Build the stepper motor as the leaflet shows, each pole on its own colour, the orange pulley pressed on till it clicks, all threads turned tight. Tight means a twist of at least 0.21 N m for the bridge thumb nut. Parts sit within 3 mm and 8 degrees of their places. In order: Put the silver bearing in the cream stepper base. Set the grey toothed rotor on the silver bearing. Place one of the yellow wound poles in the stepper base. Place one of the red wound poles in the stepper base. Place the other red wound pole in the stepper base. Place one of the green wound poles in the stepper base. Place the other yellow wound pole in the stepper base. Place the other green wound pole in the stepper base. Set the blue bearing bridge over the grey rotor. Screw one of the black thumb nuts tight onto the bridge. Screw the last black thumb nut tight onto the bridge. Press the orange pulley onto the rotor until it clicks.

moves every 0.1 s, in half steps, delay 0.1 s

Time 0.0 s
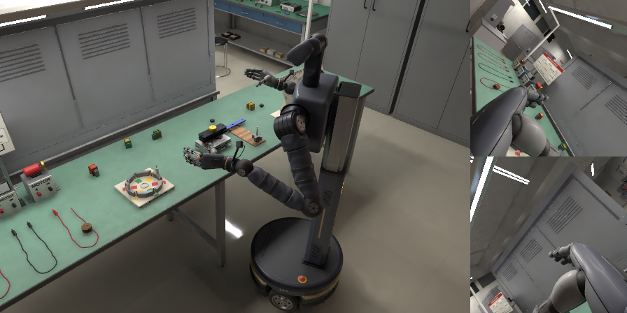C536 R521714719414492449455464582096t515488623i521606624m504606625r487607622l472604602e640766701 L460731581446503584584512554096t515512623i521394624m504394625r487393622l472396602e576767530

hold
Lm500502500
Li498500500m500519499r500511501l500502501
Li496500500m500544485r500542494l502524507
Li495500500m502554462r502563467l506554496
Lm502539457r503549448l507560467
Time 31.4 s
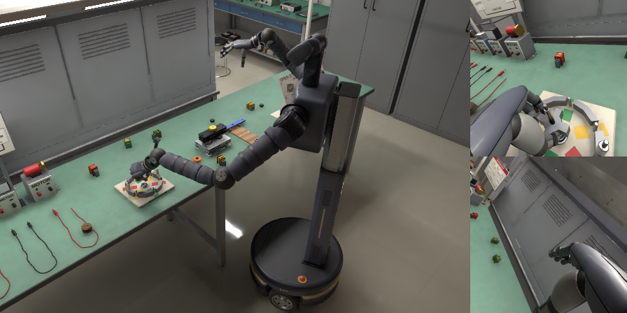C536 R495690717460590516409459507096t515488623i521606624m504606625r487607622l472604602e576706758 L390785599498593537600501503015t515474624i515433625m507455563r490457556l478459551e488745546

hold
hold
hold
L500510502
L500522504498500498500
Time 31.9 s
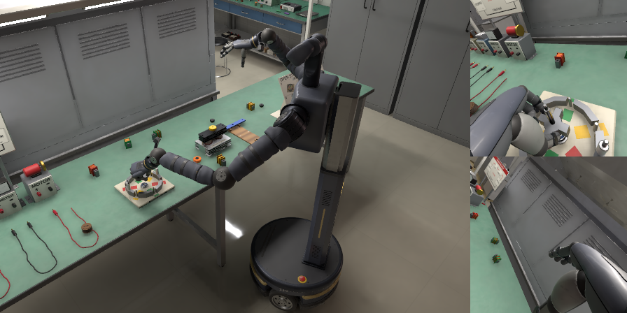C536 R495690717460590516409459507096t515488623i521606624m504606625r487607622l472604602e576706758 L390785599498593537600501503015t515474624i515433625m507455563r490457556l478459551e488745546

L502524502
L500520500
L500516500
L502512500
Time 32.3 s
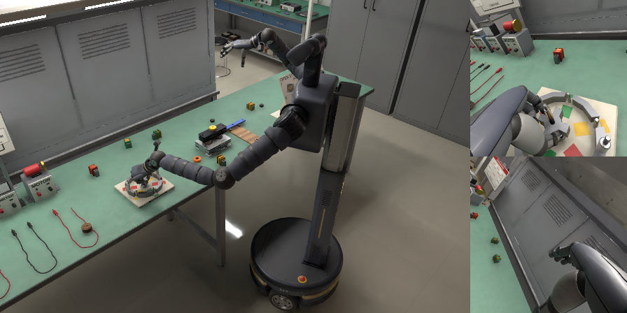C536 R495690717460590516409459507096t515488623i521606624m504606625r487607622l472604602e576706758 L390791599499593537600500503015t515474624i515433625m507455563r490457556l478459551e488746548

L502508500
L502508500
L500508500
L500510498
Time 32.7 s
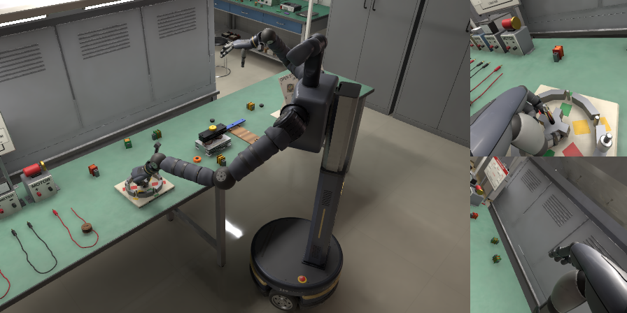C536 R495690717460590516409459507096t515488623i521606624m504606625r487607622l472604602e576706758 L390793599499593537600500503015t515474624i515433625m507455563r490457556l478459551e489747549

hold
L502500500
hold
hold
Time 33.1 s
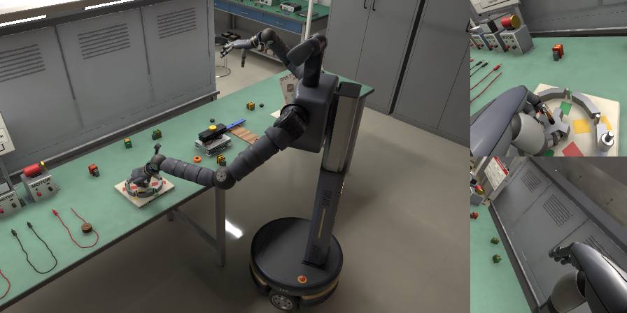C536 R495690717460590516409459507096t515488623i521606624m504606625r487607622l472604602e576706758 L390794599499593537600500503015t515474624i515433625m507455563r490457556l478459551e489747549

Lt502479494i504520494
Lt500501500i500501500
Lt500501500i500499500
L500498500t500502500i499498500
Lt500503500i500497500
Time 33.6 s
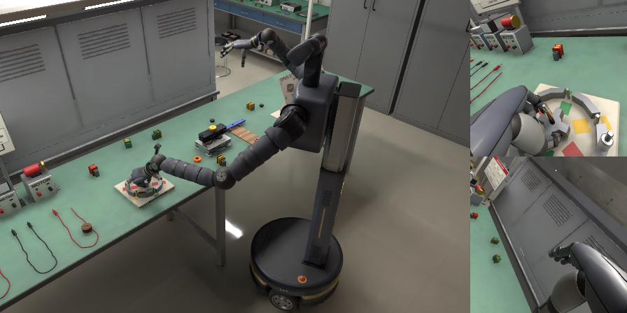C536 R495690717460590516409459507096t515488623i521606624m504606625r487607622l472604602e576706758 L390794599499593537600500503018t515476624i515431625m507455563r490457556l478459551e489747549

L500496500t500508500i500493500m500501503r500501502l500500501
L500492500i500493500m500501507r500503503l500501504
L500486500t500504500i500496500m500502507r500502506l500501503
L500472500m499500506r500501504l501502505
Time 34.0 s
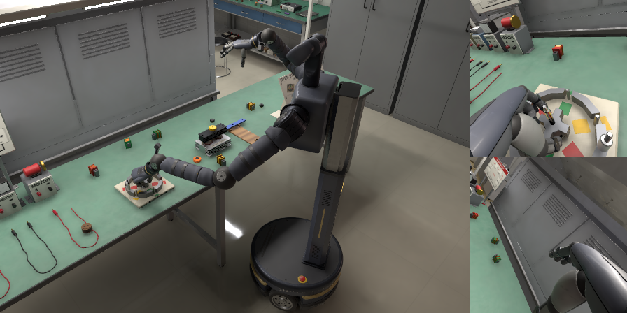C536 R495690717460590516409459507096t515488623i521606624m504606625r487607622l472604602e576706758 L390793599499593537600500503028t514484624i515424625m507456568r490459558l478459554e489746549

L502460500t500499500m499500505l501500503
L502452498r500500502l500500503e494482484
L500450500m500500502r500500502l500500502e492478486
L500440504496508508500r500500502
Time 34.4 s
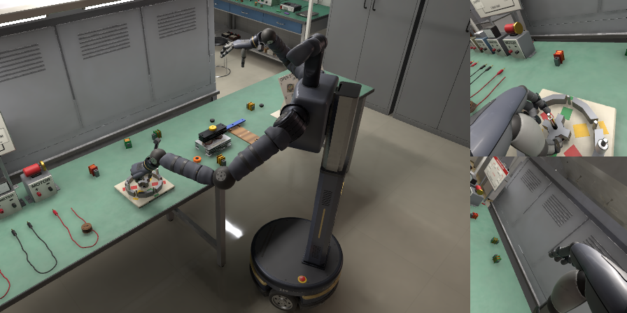C536 R495690717460590516409459507096t515488623i521606624m504606625r487607622l472604602e576706758 L390784599499593537600500503028t514483624i515423625m506457573r490460563l478460558e487743546

L504432506492520516500r500500502
L514422512486534526500r500500502l501500501
L524420518482546532500r500500502
L542428528480552534500
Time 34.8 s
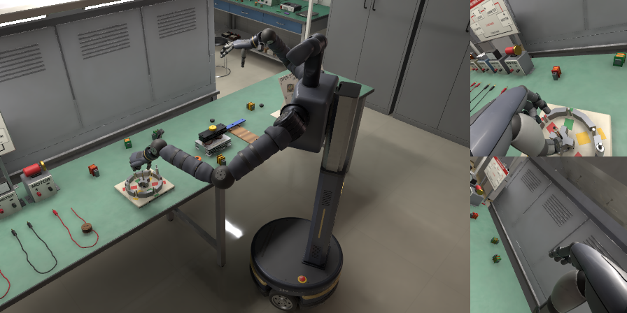C536 R495690717460590516409459507096t515488623i521606624m504606625r487607622l472604602e576706758 L392768601491595530598515483028t515483624i515423625m506457574r490460565l479460559e488739539

L556438536480554532500
L570456544480554528500
L580474548482556526500
L588492552482560518500
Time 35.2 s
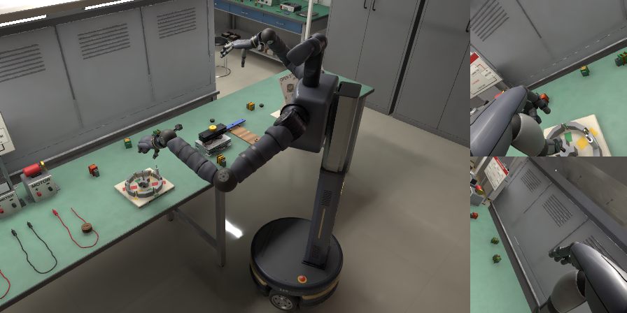C536 R495690717460590516409459507096t515488623i521606624m504606625r487607622l472604602e576706758 L405756609478595521577530443028t515483624i515423625m506457574r490460566l479460559e491736531

L590504552482562512500
L588514552484564510500
L590522552484564508500
L590526552484564506500
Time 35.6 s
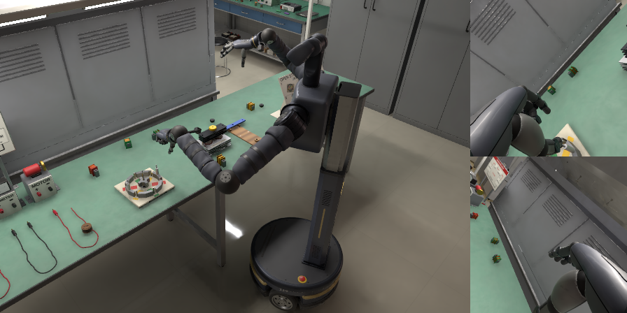C536 R495690717460590516409459507096t515488623i521606624m504606625r487607622l472604602e576706758 L425758620477596519538526411028t514483624i515423625m506457574r490460566l479460559e492736530

L590528552484564506500
L590530550484564508500
L588532550486564506500
L586534550484564500500
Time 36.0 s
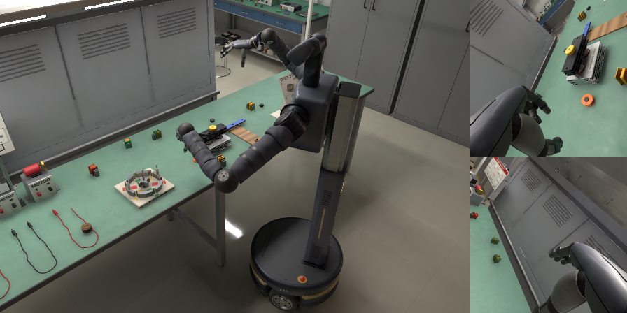C536 R495690717460590516409459507096t515488623i521606624m504606625r487607622l472604602e576706758 L445764631480596517490515402028t515483624i515423625m506457574r490460566l479460559e490738535

L584534550482562496500
L584534550482562492500
L582536548480560488500
L578534546480558488500
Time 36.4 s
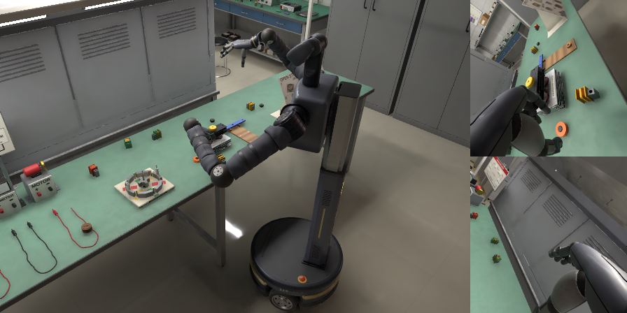C536 R495690717460590516409459507096t515488623i521606624m504606625r487607622l472604602e576706758 L462771640489599513451505413028t515483624i515423625m506457574r490460566l479460559e486740546

L570528542482552490500
L558524534486536492500
L546520524492518494500
L526510512496506498500
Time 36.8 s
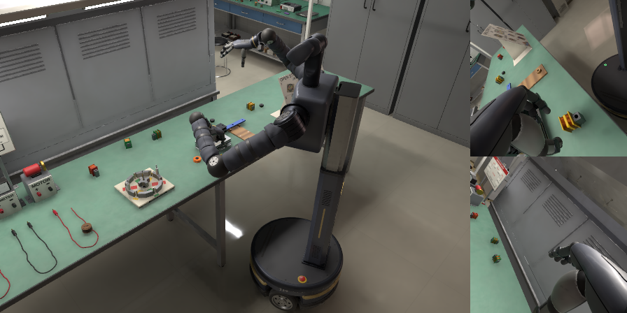C536 R495690717460590516409459507096t515488623i521606624m504606625r487607622l472604602e576706758 L477778649499600501422500437028t514483624i515423625m506457574r490460566l479460559e482742563

hold
hold
hold
hold
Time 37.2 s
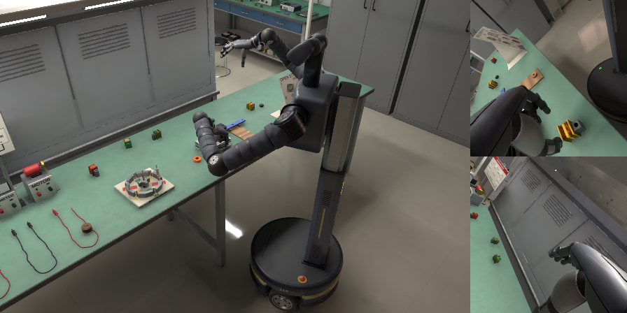C536 R495690717460590516409459507096t515488623i521606624m504606625r487607622l472604602e576706758 L481779650500600499421500439028t515483624i515423625m506457574r490460566l479460559e482743565

hold
L500500500
L500502500
hold
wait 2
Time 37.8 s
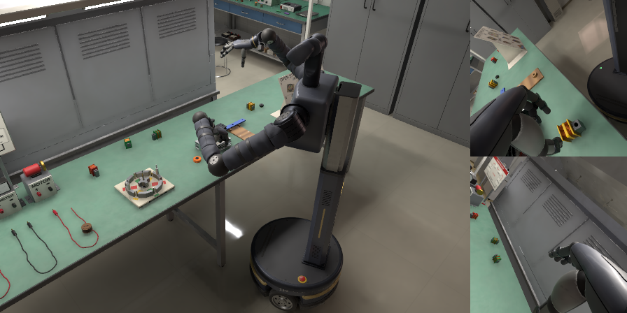C536 R495690717460590516409459507096t515488623i521606624m504606625r487607622l472604602e576706758 L481779650500600499421500439028t514483624i515423625m506457574r490460566l479460559e482743565

L500518502502502500500t500496500i500503500
L500538502t501490499i501510499m500500498r500500498l500500498e504508500
L500548500500502500500t501500500i500501500m500500501r499500500l500501500
L498548500t500503500r500500501
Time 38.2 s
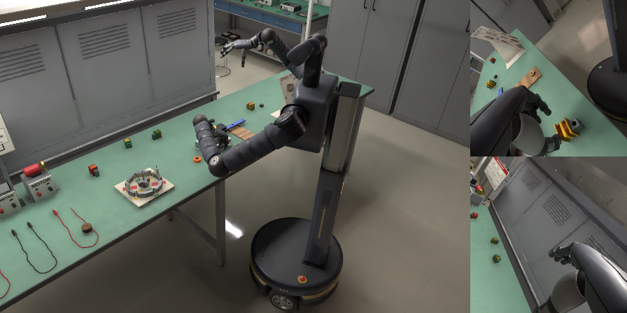C536 R495690717460590516409459507096t515488623i521606624m504606625r487607622l472604602e576706758 L481786651500600500420500440019t515477624i516429625m506457573r490460565l479461559e483745565

L500546502r500500501l500500501
L500538500
L500526500
L500516500
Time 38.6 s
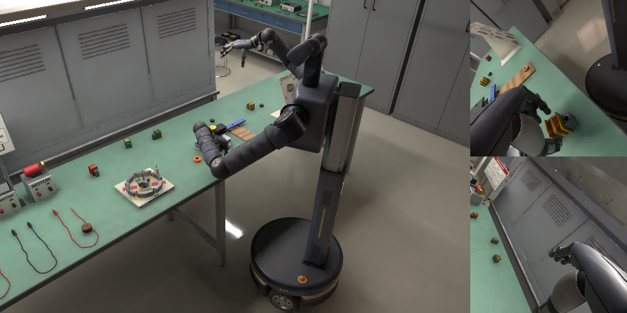C536 R495690717460590516409459507096t515488623i521606624m504606625r487607622l472604602e576706758 L481794651500600500420500440025t515481624i515425625m506457575r490460566l479461560e485748566

L500508500
hold
hold
L500502500t500495500i500504500
Li500505500
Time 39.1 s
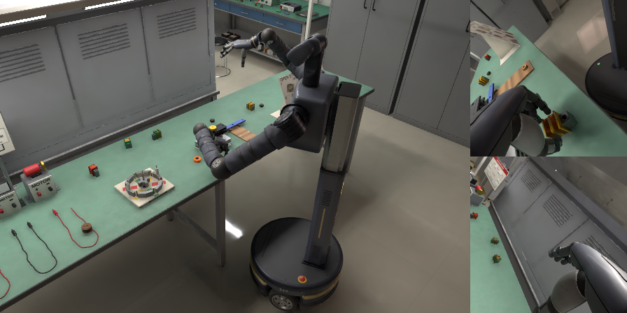C536 R495690717460590516409459507096t515488623i521606624m504606625r487607622l472604602e576706758 L481796651500600500420500440024t515480624i515426625m506457575r490460566l479461560e486748566

Lt500495500i500505500
Lt500496500i500505500
Lt500496500i500505500
Lt500501500i500505500
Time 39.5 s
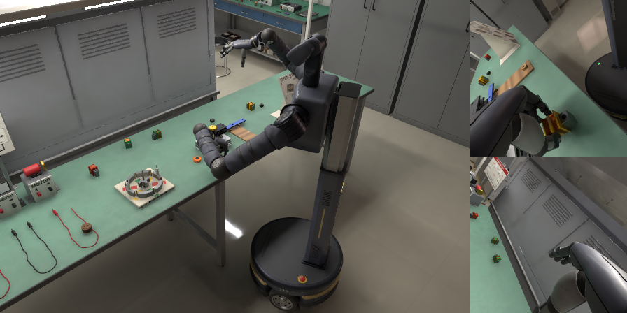C536 R495690717460590516409459507096t515488623i521606624m504606625r487607622l472604602e576706758 L481796651500600500420500440016t515476625i515432626m506457575r490460566l479461560e486748566

Lt500493498i500507498m500500499
Lt502477493i503522492m500500497r500500498l500500498
Lt504463485i506534484r500500497l501500497
L500498498t505460482i507537481m500500497r500500497
L500492498t505460482m500500497r500500497l501499497
L500482500i507537481m500500497r500500497
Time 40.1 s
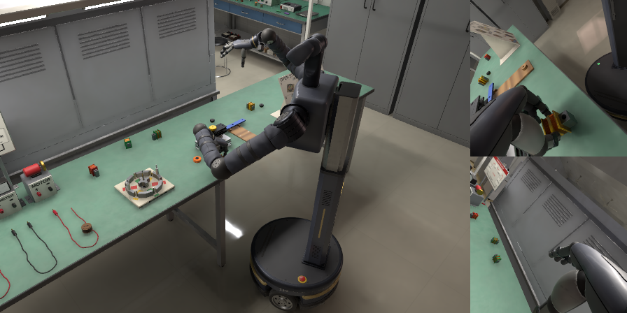C536 R495690717460590516409459507096t515488623i521606624m504606625r487607622l472604602e576706758 L481796651500600500420500440013t515473624i516434625m506457571r490460563l479461557e486748566

L500468500m500500497r500500497l500500498
L498458498502498502500m500500497r500500497l500500498
L480462490510484508500
L458474478516470514500m500500497r500499497l500499498
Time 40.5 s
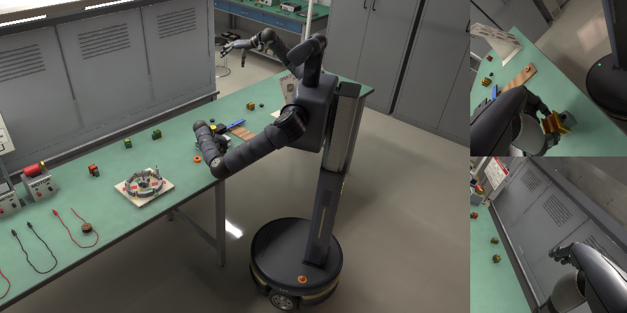C536 R495690717460590516409459507096t515488623i521606624m504606625r487607622l472604602e576706758 L480789651498600502421500439013t515473624i515434625m506457567r490460559l479460554e485746562

L442478468522458518500
L434472466528450522500
L432468466530448522500m500499498r499499499l500499499
L430466466528446520500
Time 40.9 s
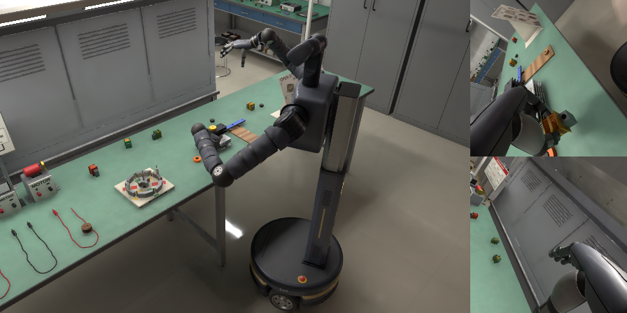C536 R495690717460590516409459507096t515488623i521606624m504606625r487607622l472604602e576706758 L466783645481597516446503416013t515473624i515434625m506457564r490459557l478459552e490746544

L426464466526444514500
L420462464524444506500t504461482m500499499r500498499
L416460462522442500500
L414458462518440494500
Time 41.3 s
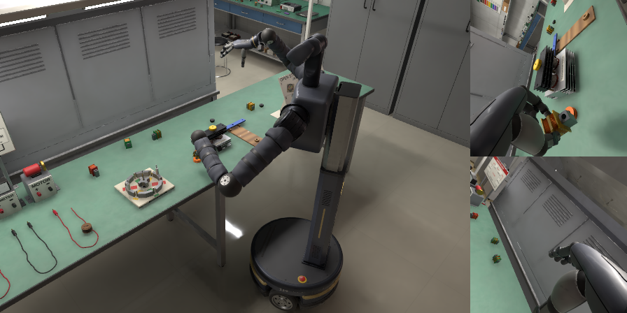C536 R495690717460590516409459507096t515488623i521606624m504606625r487607622l472604602e576706758 L450776638466591522479516403013t515473624i515434625m506455563r490458556l478458551e495745535

L412458462518440492500
L410462462520440494500
L412466462520440494500
L410470462520440494500
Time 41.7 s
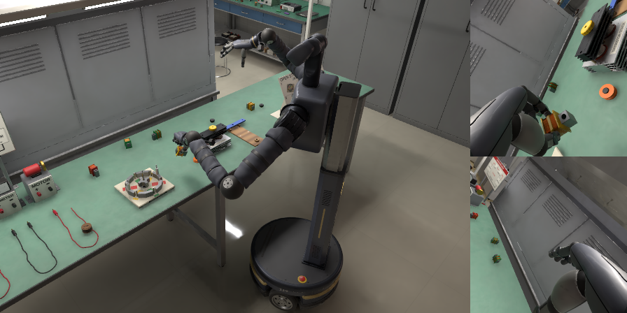C536 R495690717460590516409459507096t515488623i521606624m504606625r487607622l472604602e576706758 L431768630461590519524530408013t515473624i515434625m506455562r490457556l478458551e496745533

L410478462516442486500
L412488462510444476500
L416498466506446468500
L422512470502448464500
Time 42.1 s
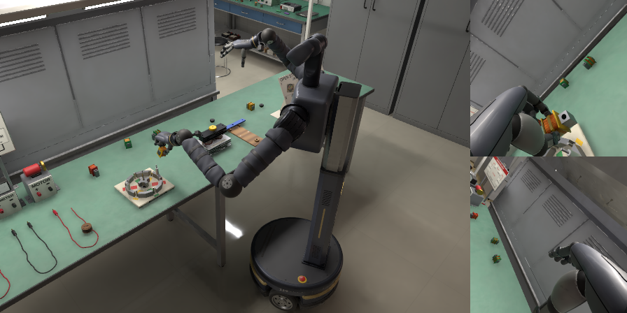C536 R495690717460590516409459507096t515488623i521606624m504606625r487607622l472604602e576706758 L408763620467594512569533435013t515473624i515434625m506455562r490457556l478458551e492748544

L432528476498450462500
L444540480496452462500
L462542486494460468500
L476540492494470476500
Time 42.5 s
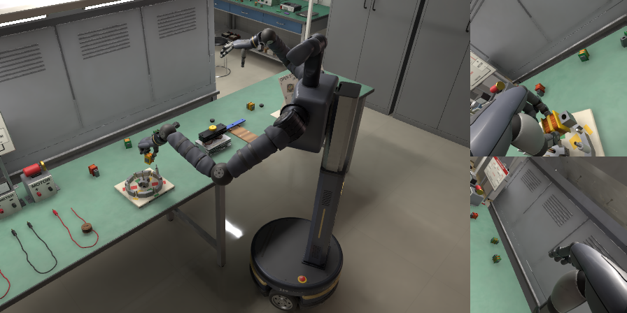C536 R495690717460590516409459507096t515488623i521606624m504606625r487607622l472604602e576706758 L395770614491600504594509466013t515473624i515434625m506455562r490457556l478458551e484744559

L490534498496484486500
L500526500
L502516500
L502510500
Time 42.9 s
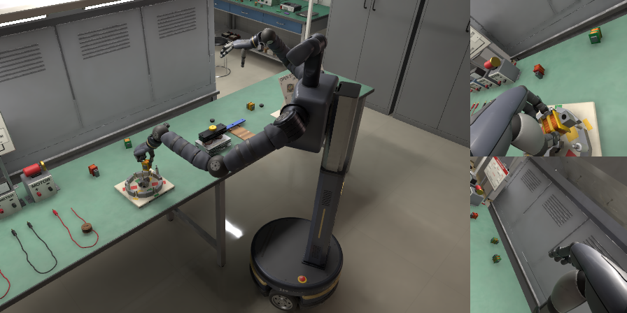C536 R495690717460590516409459507096t515488623i521606624m504606625r487607622l472604602e576706758 L393778613500600501597500476013t515473624i515434625m506455562r490457556l478458551e483743563

hold
hold
hold
hold
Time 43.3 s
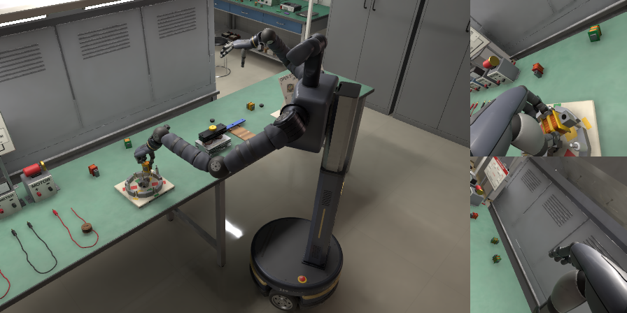C536 R495690717460590516409459507096t515488623i521606624m504606625r487607622l472604602e576706758 L393779613500600501597500475013t515473624i515434625m506455562r490457556l478458551e483744563

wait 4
L502504498
L502512498
L502514498
L502514500
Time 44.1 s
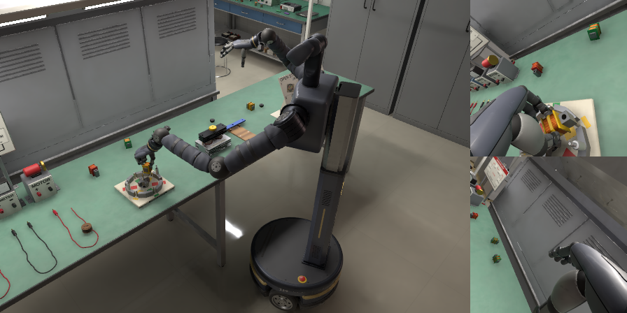C536 R495690717460590516409459507096t515488623i521606624m504606625r487607622l472604602e576706758 L393781613500600501597500475013t515473624i515434625m506455562r490457556l478458551e484745563

L502514500
L500516500
L500518500
L502520500498500500500
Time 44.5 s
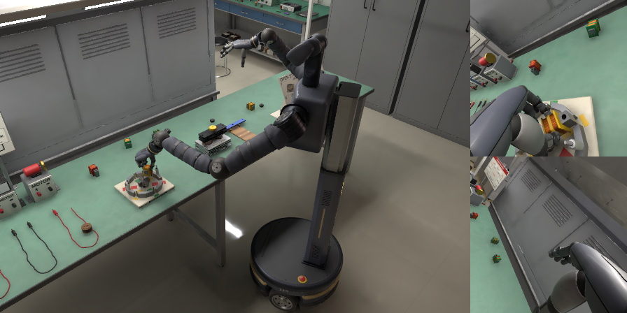C536 R495690717460590516409459507096t515488623i521606624m504606625r487607622l472604602e576706758 L393785613500600501597500475013t515473624i515434625m506455562r490457556l478458551e484746563

L502522500
L500522500
L500520500
L502516500
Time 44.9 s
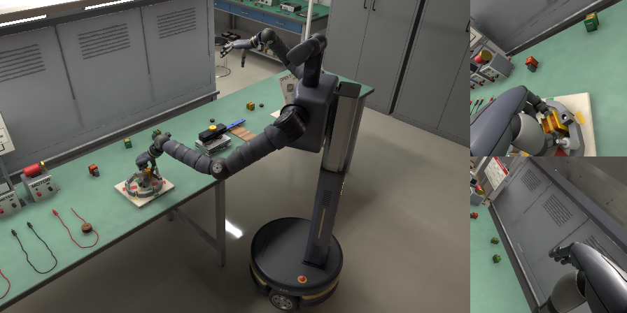C536 R495690717460590516409459507096t515488623i521606624m504606625r487607622l472604602e576706758 L393790613500600500597500475013t515473624i515434625m506455562r490457556l478458551e485747564

L502508500
L500502500
hold
hold
Lt503469489i506530488
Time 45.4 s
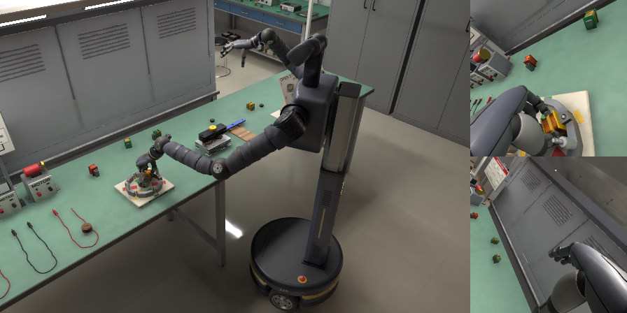C536 R495690717460590516409459507096t515488623i521606624m504606625r487607622l472604602e576706758 L393792613500600500597500475014t515473624i515434625m506455562r490457556l478458551e485747564

L500498500t501489497i502511497
Lt500501500i500499500
Lt500502500i500498500
L502496500t500503500i500497500
Lt500503500i500497500
L500494498t500504500i500495500m500501505r500502504l501502502
